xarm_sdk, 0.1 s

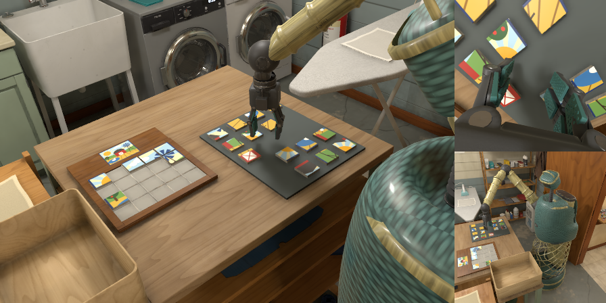R 675 -208 67, 0 1 -100, -83 -56 0, 62. Base. Camera -112 534 794, 64 -48 -59, -65 -76 -8
arm.set_servo_cartesian([674.8, -207.8, 66.6, -179.7, 0.2, -56.2])
arm.set_gripper_position(468)
base.move(0.0, 0.0, 0.0)

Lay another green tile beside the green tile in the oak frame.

arm.set_servo_cartesian([648.6, -251.1, 67.3, -180.1, -0.1, -65.7])
